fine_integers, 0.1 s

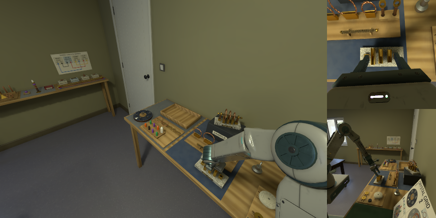R 504 251 91, 51 -4 -86, -10 -99 -1, 74. Base. Camera -7 206 729, 67 53 -53, 62 -78 0
50363,25058,9145,30105,-1600,8307,7370,0,0,0

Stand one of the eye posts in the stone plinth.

52053,23788,9784,30372,743,8731,6373,3,0,2
